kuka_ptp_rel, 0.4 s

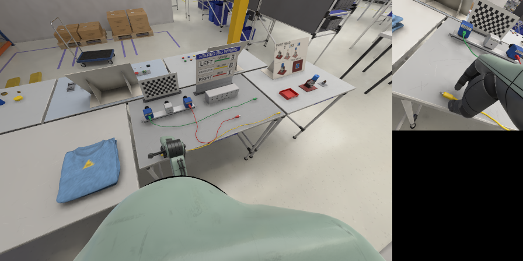R joints 6 -5 132 10 -91 8, 498 29 38, 0 22 -97, 100 -10 -3, 14, tips 19 33 149, 21 80 150, 8 52 89, -13 49 80. Torso joints 657. Base. Head -20 54. Camera 99 -25 748, 55 -20 -81, -35 -94 0

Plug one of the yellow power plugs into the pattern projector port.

PTP_REL {A1 -1.31, A2 -1.02, A3 -2.73, A4 -0.69, A5 3.62, A6 0.25}
